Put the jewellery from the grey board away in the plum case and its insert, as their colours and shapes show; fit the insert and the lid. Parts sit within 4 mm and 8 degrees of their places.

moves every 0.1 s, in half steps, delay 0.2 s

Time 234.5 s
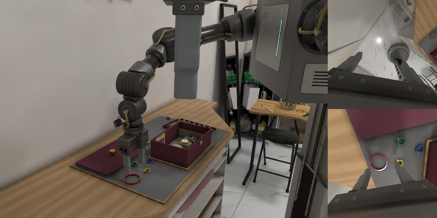C518 R477625454501600500550499586068e505523500 L508517326500600500504500600110e571435321

R499504503
R501502502
hold
R500500500500502500500
hold
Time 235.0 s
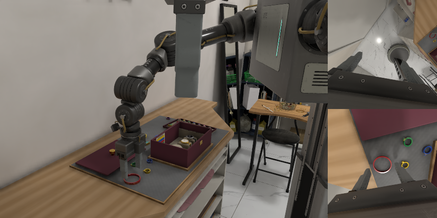C518 R476627453500600500550500586068e507526496 L508517326500600500504500600110e571435321

hold
hold
hold
R500506500500500500505
R502512499
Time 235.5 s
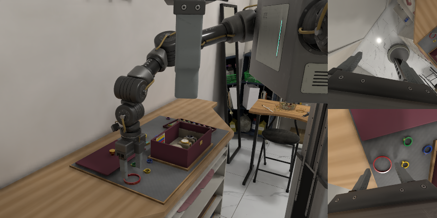C518 R476627453500600500551500586068e507526496 L508517326500600500504500600110e571435321

R502524499
R502532499
R502530499
R500520500
hold
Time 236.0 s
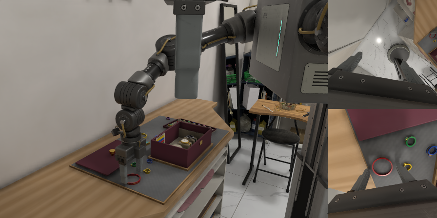C518 R476632453501600500551500586073e508529494 L508517326500600500504500600110e571435321

hold
hold
R501500502501500502460
R501500502500500500460
R500500500500500500460
R500500500500500500460
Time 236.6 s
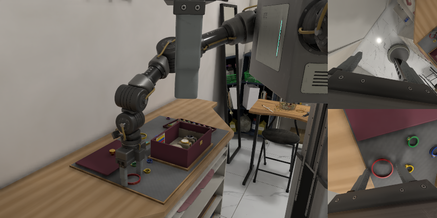C518 R476634453500600500551500586072e509531493 L508517326500600500504500600110e571435321

R502500499500500500490
R500500500500500500490
R500498500500500500490
R500492500
R501482502
R507456508
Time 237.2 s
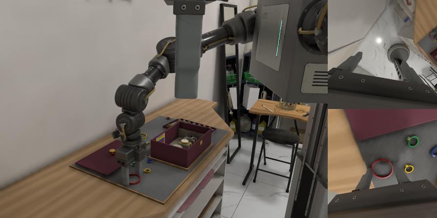C518 R476634453500600500551500586057e509531493 L508517326500600500504500600110e571435321

R516430520
R537408541
R561402564
R582412584
R593430597e497452627
